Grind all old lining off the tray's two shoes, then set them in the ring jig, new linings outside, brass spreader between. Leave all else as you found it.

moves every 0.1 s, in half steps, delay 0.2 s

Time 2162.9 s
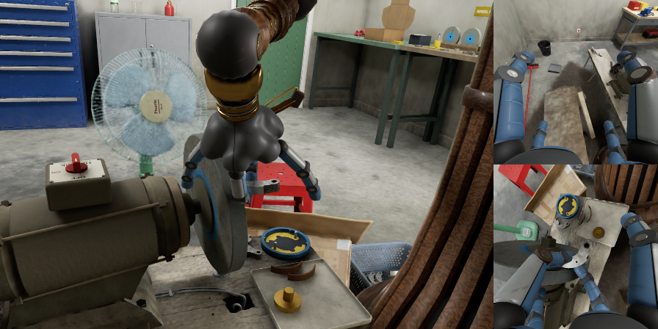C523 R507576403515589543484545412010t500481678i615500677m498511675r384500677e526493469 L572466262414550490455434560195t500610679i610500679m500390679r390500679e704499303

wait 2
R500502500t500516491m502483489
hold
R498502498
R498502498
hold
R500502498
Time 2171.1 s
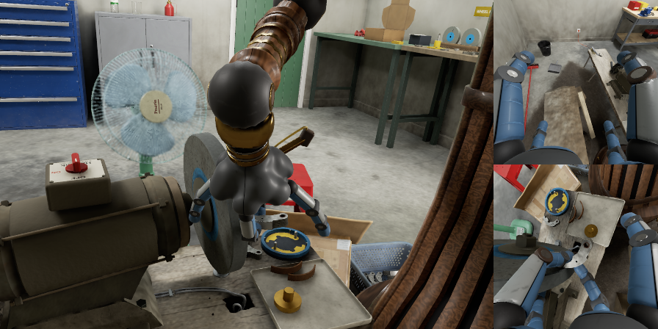C523 R511590396515589543484545412010t500481679i615500677m498511675r384500677e529497460 L572466262414550490455434560195t500610679i610500679m500390679r390500679e704499303

hold
R501492496
R505486495
R512488489e498496509
R517492486
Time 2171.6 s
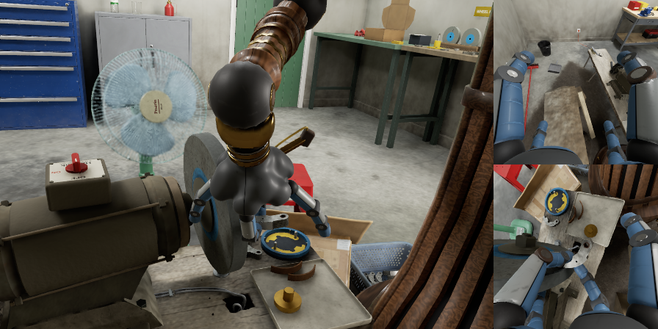C523 R512588396515589543484545412010t500481679i615500677m498511675r384500677e529497460 L572466262414550490455434560195t500610679i610500679m500390679r390500679e704499303

R512496489
hold
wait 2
Rm503484490
R513496483
R535484455e524518480
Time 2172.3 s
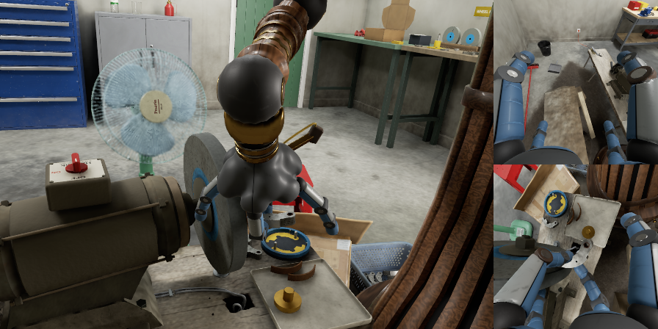C523 R514587394515589543484545412010t500481679i615500677m498511675r384500677e529497459 L572466262414550490455434560195t500610679i610500679m500390679r390500679e704499303

R536456457493492497500e532520497
R508418488484480493500e509496547
R476390522475472489500e481468588
R464380539473468488500e472452605
R454388543475468487500e473446600
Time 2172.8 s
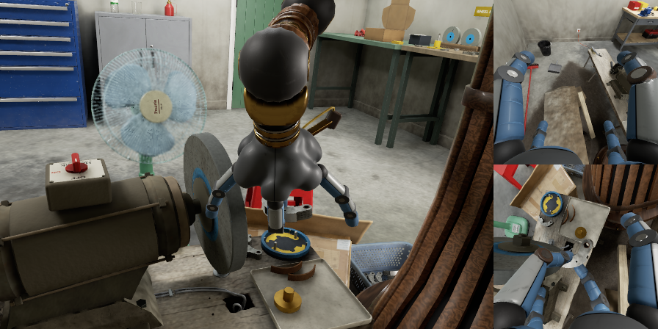C523 R518570390514593534498535406010t500481679i615500677m498511675r384500677e531497465 L572466262414550490455434560195t500610679i610500679m500390679r390500679e704499303

R438404545477468489500
R419436543481472490500
R404474538487480489500
R393502534492486490500
R390510533492486490500
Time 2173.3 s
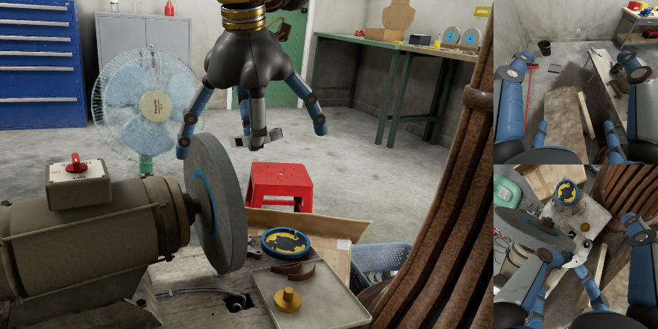C523 R502549400515597519524515404010t500481679i615500677m498511675r384500677e523484484 L572466263414550490455434560195t500610679i610500679m500390679r390500679e704499303

R393510534490486492500
R393508534490486494500
R402512530490488494500
R417518525493490495500
R444528515496492499500
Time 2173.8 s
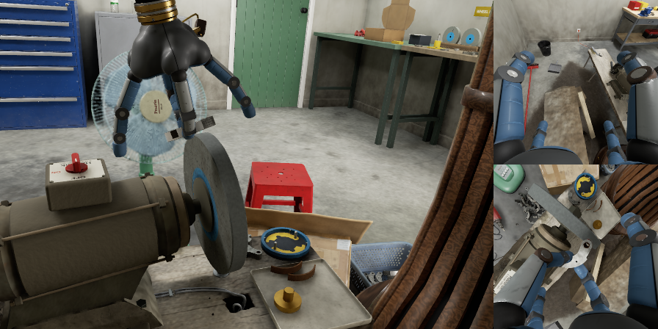C523 R473552410523597513538503408010t500481679i615500677m498511675r384500677e513474485 L572466263414550490455434560195t500610679i610500679m500390679r390500679e704499303

R474534504
R492530490
R491516479
R482504475
R476500477
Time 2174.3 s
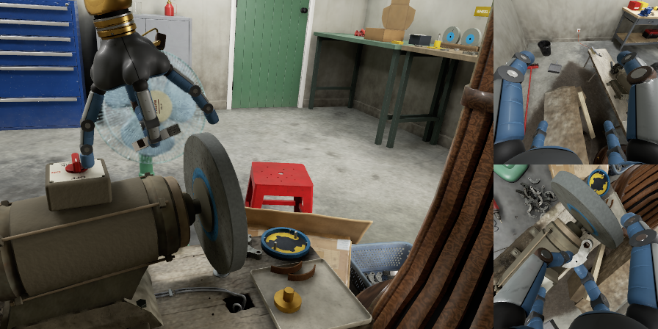C523 R462559412524596511542500409010t500481679i615500677m498511675r384500677e510473481 L572466262414550490455434560195t500610679i610500679m500390679r390500679e704499303

R470502484
R467502489
R469500497500500500500
R476496501
R485482505
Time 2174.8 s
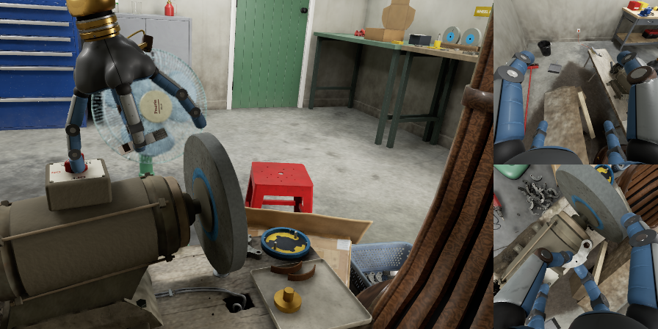C523 R455559408524596511542500409010t500481679i615500677m498511675r389501679e505471475 L571466262414550490455434560195t500610679i610500679m500390679r390500679e704499303

R491464506
R492466520
R488486548
R487500550
R494502526
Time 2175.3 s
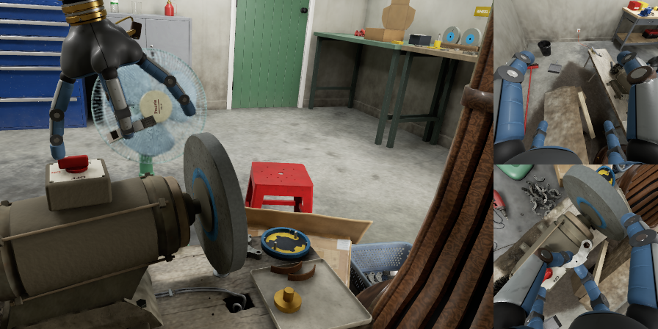C523 R451553414524597511542500409010t500481679i615500677m498511675r385500677e505467480 L572466262414550490455434560195t500610679i610500679m500390679r390500679e704499303

hold
hold
hold
hold
hold
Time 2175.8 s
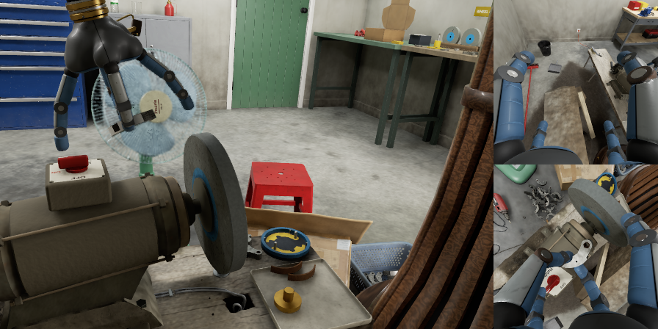C523 R450553418524597511542500409010t500481679i615500677m498511675r385500677e506467481 L572466262414550490455434560195t500610679i610500679m500390679r390500679e704499303

hold
hold
hold
hold
hold
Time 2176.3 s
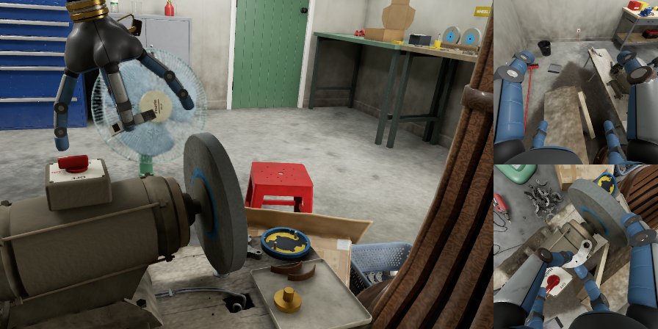C523 R450553418524597511542500409010t500481679i615500677m498511675r385500677e506467481 L572466262414550490455434560195t500610679i610500679m500390679r390500679e704499303

hold
R500518498
R499534496
R500532490
R498518482
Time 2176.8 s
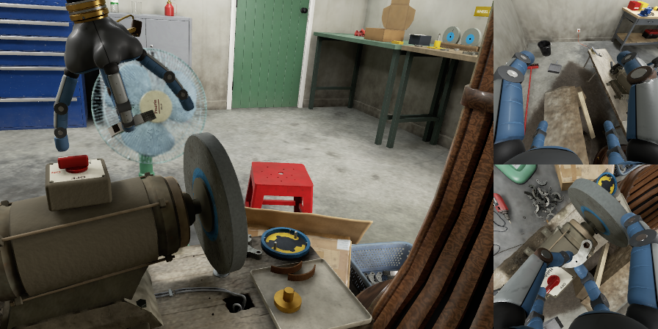C523 R450555418524597511542500409010t500481679i615500677m498511675r385500677e506468480 L572466262414550490455434560195t500610679i610500679m500390679r390500679e704499303

R499508476
R500502471
R507502468
R513502468
R522502469
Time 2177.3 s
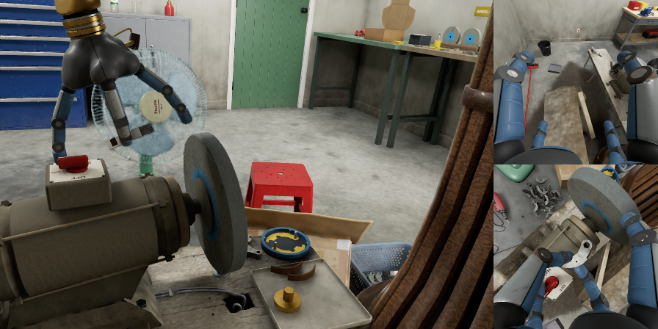C523 R450559413524596511541500409010t500481679i615500677m498511675r388493678e504469476 L572466263414550490455434560195t500610679i610500679m500390679r390500679e704499303

R526500472
R526496478
R518490488
R505470497
R496454501
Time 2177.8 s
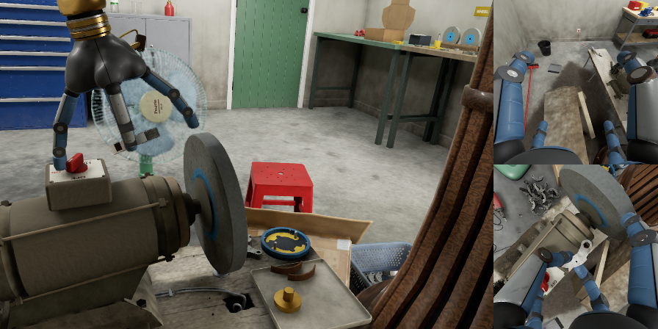C523 R455558408524597511541500409010t500481679i615500677m498511675r383499676e505470476 L572466262414550490455434560195t500610679i610500679m500390679r390500679e704499303

R494466499e500494510
R499490496e503504503
Re503502503
hold
hold
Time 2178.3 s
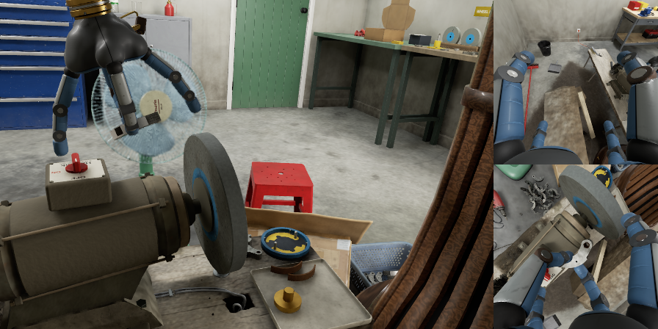C523 R455551408524597511542500409010t500481679i615500677m498511675r384500677e505469477 L572466262414550490455434560195t500610679i610500679m500390679r390500679e704499303

hold
hold
hold
hold
hold
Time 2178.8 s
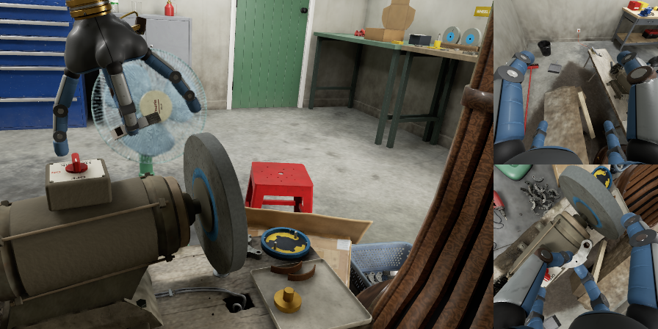C523 R455551408524597511542500409010t500481679i615500677m498511675r384500677e505469477 L572466262414550490455434560195t500610679i610500679m500390679r390500679e704499303

R553498490505506503500
R606496480508512508500
R628496476508514510500
R626494476510514510500
R623496475510514510500
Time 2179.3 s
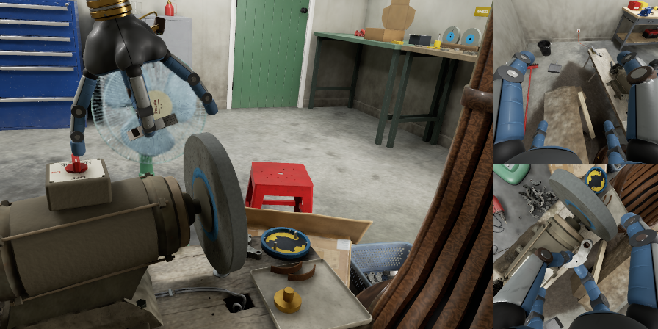C523 R469551406520597513536505407010t500481679i615500677m498511675r384500677e513475483 L571466263414550490455434560195t500610679i610500679m500390679r390500679e704499303

R623498475510516508500
R623500475510516508500e525514513
R619508471512516508500e515512503
R595538467516522509500e519532473
R569570460521528510500e525548447
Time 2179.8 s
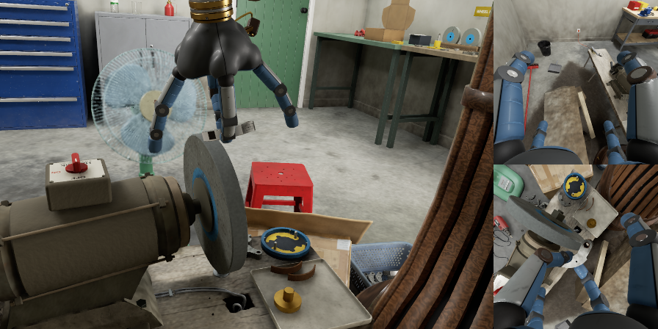C523 R502549400512598519522516404010t500481679i615500677m498511675r384500677e521482484 L572466262414550490455434560195t500610679i610500679m500390679r390500679e704499303

R548590457523532509500e526550433
R536596457523532511500e527548428
R530592460521528514500e540550430
R527584463520526514500e544546433
R519558473514518509500
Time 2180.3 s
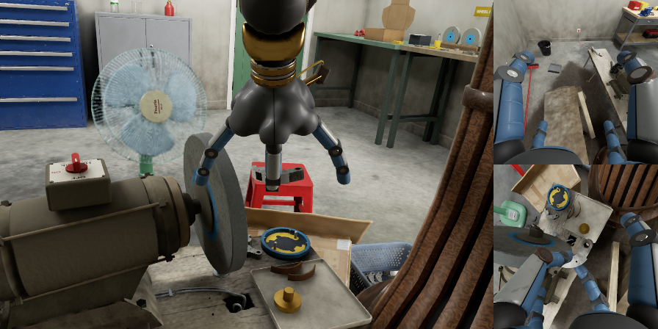C523 R517570390510593535493535407010t500481679i615500677m498511675r384500677e529496464 L571466262414550490455434560195t500610679i610500679m500390679r390500679e704499303

R507526486
R499504496
hold
Rt499517490m504484490
hold
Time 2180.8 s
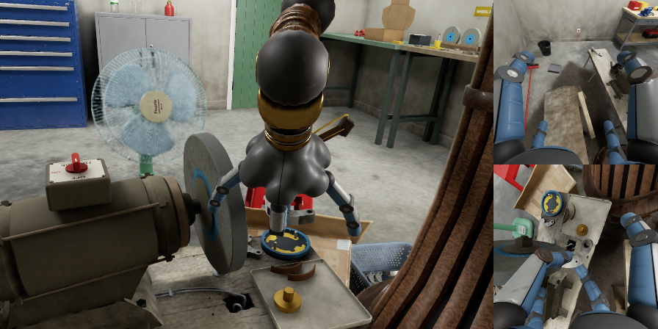C523 R521580387509591541481542411010t500481679i615500677m498511675r384500677e533500457 L572466263414550490455434560195t500610679i610500679m500390679r390500679e704499303

R499500496
hold
R499500496
hold
hold
